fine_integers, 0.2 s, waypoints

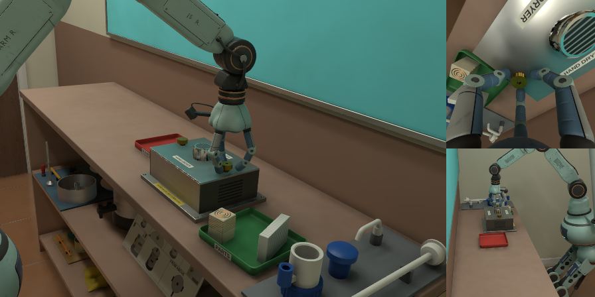R 500 -113 109, 1 0 -100, 96 27 1, 38, tips 0 -29 147, 23 14 147, -23 13 146. Base. Camera -60 -831 502, 56 74 -36, 81 -58 6
50038,-11320,10916,18889,24981,70,3831,0,-2887,14709,2273,1368,14692,-2260,1301,14617,0,0,0

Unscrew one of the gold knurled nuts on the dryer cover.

49743,-11320,10943,18863,24982,46,3132,0,-2187,14708,1773,1068,14692,-1960,1101,14717,-16,25,0
